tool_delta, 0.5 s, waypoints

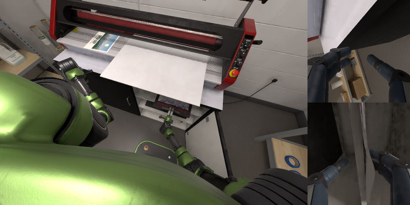R 168 892 399, 36 10 93, 3 -99 10, 36, tips 0 -27 146, 12 26 147, -12 26 147. L -550 610 571, -41 61 67, 32 79 -52, 30, tips 0 24 145, 12 -23 147, -12 -23 147. Camera 1493, 0 88 47, 100 0 0

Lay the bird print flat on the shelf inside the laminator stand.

R501487508500500500501t500500500i500501500m500500500 L500500500500500500499t500500500i500500500m500500500
